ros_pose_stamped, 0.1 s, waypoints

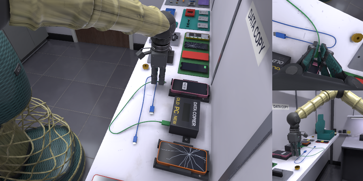R 781 -140 43, 0 0 -100, 33 94 0, 11. Camera 635 -696 563, 7 70 -72, 99 -13 -3
pose: {position: {x: 0.7811, y: -0.1397, z: 0.0430}, orientation: {x: -0.166, y: -0.986, z: 0.001, w: 0.002}}
gripper: {position: 0.0108}

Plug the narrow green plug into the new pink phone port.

pose: {position: {x: 0.7924, y: -0.1460, z: 0.0367}, orientation: {x: -0.190, y: -0.982, z: 0.000, w: -0.002}}
gripper: {position: 0.0000}
